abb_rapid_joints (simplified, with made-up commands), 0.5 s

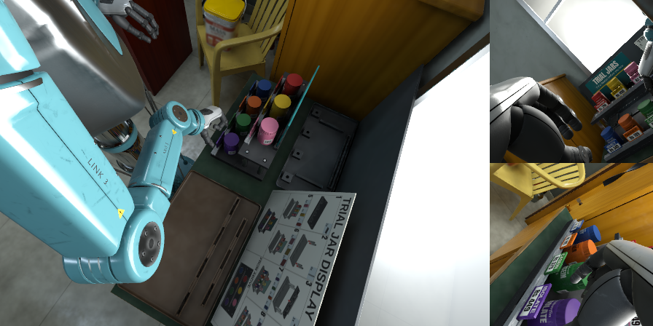R joints -15 34 -47 109 -31 -51 43, 258 -193 960, 16 -28 -95, 92 39 4, 46, tips 15 5 125, 15 89 126, 6 43 74. L joints -26 50 -33 111 2 19 18, 246 141 1079, 42 -52 -74, -48 57 -67, 22, tips 15 -28 125, 21 -65 125, 4 -65 126. Torso joints 609. Base. Camera 85 -481 1578, 27 24 -93, 79 -61 7
T_ROB_R: MoveAbsJ [-15.1,34.0,-46.5,108.9,-31.3,-51.5,43.4], v10, fine, tool0;
T_ROB_R: g_MoveTo 46.1;
T_ROB_R: Set_thumb [15.2,5.1,124.7];
T_ROB_R: Set_index [14.7,89.0,125.6];
T_ROB_R: Set_middle [6.3,43.5,74.1];
T_ROB_L: MoveAbsJ [-26.1,50.0,-33.1,111.0,2.0,19.3,18.2], v10, fine, tool0;
T_ROB_L: g_MoveTo 21.7;
T_ROB_L: Set_thumb [14.8,-28.2,124.7];
T_ROB_L: Set_index [20.9,-65.0,125.5];
T_ROB_L: Set_middle [4.0,-64.9,125.7];
Set_torso [608.5];
Set_base [0.0,0.0,0.0];

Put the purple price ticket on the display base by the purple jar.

T_ROB_R: MoveAbsJ [-31.4,39.2,-37.5,118.7,-45.5,-48.7,63.4], v150, fine, tool0;
T_ROB_R: g_MoveTo 46.3;
T_ROB_R: Set_thumb [15.3,4.6,124.7];
T_ROB_R: Set_index [14.8,89.3,125.6];
T_ROB_R: Set_middle [6.4,43.5,73.7];
T_ROB_L: MoveAbsJ [-26.2,50.1,-33.0,111.2,2.0,19.1,18.1], v10, fine, tool0;
T_ROB_L: Set_thumb [14.9,-28.6,124.7];
T_ROB_L: Set_index [20.8,-64.2,125.5];
